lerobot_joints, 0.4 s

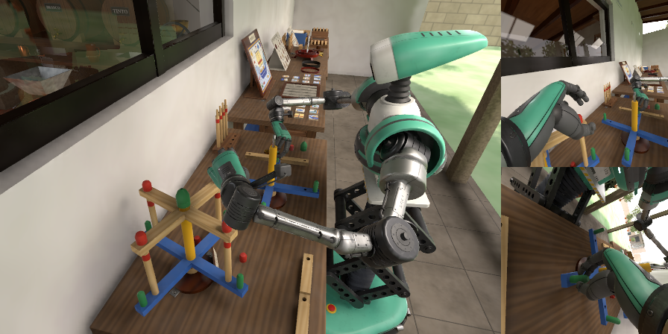R joints 58 53 -55 105 111 -82 -105, 420 -117 111, 23 32 -92, -76 65 4, 12, tips 15 34 124, 24 60 125, 6 61 125, -10 43 56, -22 42 51. L joints 36 71 -1 77 142 -84 -33, 467 385 355, -1 -76 -65, -68 48 -56, 46, tips 15 -17 124, 24 -77 126, 6 -78 125, -10 -40 66, -22 -39 59. Torso joints 249. Base. Camera 317 978 774, 17 -81 -56, -98 -22 2
{"right_j1.pos": 58.1, "right_j2.pos": 53.2, "right_j3.pos": -55.0, "right_j4.pos": 104.5, "right_j5.pos": 111.1, "right_j6.pos": -81.6, "right_j7.pos": -104.6, "right_grip.pos": 12, "right_thumb_x.pos": 15.4, "right_thumb_y.pos": 33.5, "right_thumb_z.pos": 123.9, "right_index_x.pos": 23.8, "right_index_y.pos": 59.9, "right_index_z.pos": 125.1, "right_middle_x.pos": 6.5, "right_middle_y.pos": 60.9, "right_middle_z.pos": 124.9, "right_ring_x.pos": -10.1, "right_ring_y.pos": 42.7, "right_ring_z.pos": 55.6, "right_little_x.pos": -21.8, "right_little_y.pos": 41.7, "right_little_z.pos": 51.0, "left_j1.pos": 35.6, "left_j2.pos": 71.3, "left_j3.pos": -1.4, "left_j4.pos": 77.4, "left_j5.pos": 141.7, "left_j6.pos": -83.7, "left_j7.pos": -33.5, "left_grip.pos": 48, "left_thumb_x.pos": 15.1, "left_thumb_y.pos": -16.6, "left_thumb_z.pos": 124.4, "left_index_x.pos": 23.9, "left_index_y.pos": -77.1, "left_index_z.pos": 125.7, "left_middle_x.pos": 6.4, "left_middle_y.pos": -77.5, "left_middle_z.pos": 125.2, "left_ring_x.pos": -10.3, "left_ring_y.pos": -40.1, "left_ring_z.pos": 65.9, "left_little_x.pos": -21.6, "left_little_y.pos": -38.7, "left_little_z.pos": 59.3, "t1.pos": 249.4, "forward.pos": 0.0, "left.pos": 0.0, "turn_left.pos": 0.0}

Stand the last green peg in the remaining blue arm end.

{"right_j1.pos": 58.4, "right_j2.pos": 53.9, "right_j3.pos": -54.5, "right_j4.pos": 105.3, "right_j5.pos": 111.7, "right_j6.pos": -82.0, "right_j7.pos": -104.1, "right_grip.pos": 23, "right_thumb_x.pos": 15.3, "right_thumb_y.pos": 26.4, "right_thumb_z.pos": 123.9, "right_index_x.pos": 23.9, "right_index_y.pos": 67.9, "right_index_z.pos": 125.2, "right_middle_x.pos": 6.5, "right_middle_y.pos": 68.7, "right_middle_z.pos": 125.0, "right_ring_x.pos": -10.1, "right_ring_y.pos": 41.7, "right_ring_z.pos": 57.6, "right_little_x.pos": -21.4, "right_little_y.pos": 41.4, "right_little_z.pos": 51.5, "left_j1.pos": 35.5, "left_j2.pos": 71.4, "left_j3.pos": -1.3, "left_j4.pos": 77.5, "left_j5.pos": 141.8, "left_j6.pos": -83.7, "left_j7.pos": -33.5, "left_grip.pos": 47, "left_thumb_x.pos": 15.1, "left_thumb_y.pos": -16.6, "left_thumb_z.pos": 124.4, "left_index_x.pos": 23.8, "left_index_y.pos": -77.2, "left_index_z.pos": 125.6, "left_middle_x.pos": 6.4, "left_middle_y.pos": -77.5, "left_middle_z.pos": 125.2, "left_ring_x.pos": -10.4, "left_ring_y.pos": -40.3, "left_ring_z.pos": 65.9, "left_little_x.pos": -21.3, "left_little_y.pos": -38.4, "left_little_z.pos": 59.3, "t1.pos": 249.4, "forward.pos": -0.1, "left.pos": 0.0, "turn_left.pos": 0.0}
